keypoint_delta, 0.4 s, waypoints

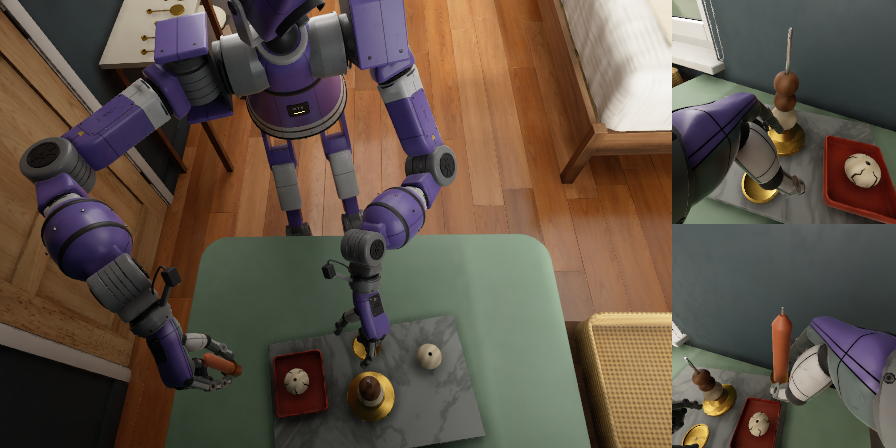R -256 751 136, 57 82 2, 4 1 -100, 12, tips 15 28 124, 16 65 125, 7 45 62, -11 43 56. L -54 943 208, -46 81 -36, -62 0 79, 48, tips 15 -3 125, 15 -90 125, 6 -44 74, -10 -40 66. Base. Camera 1828, -8 88 47, 100 9 0

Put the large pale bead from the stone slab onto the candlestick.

R500500500501499488500499512t502523492i503477492m500500500r500500500 L649510530512503468543503487t500501500i500500500m500500500r500500500
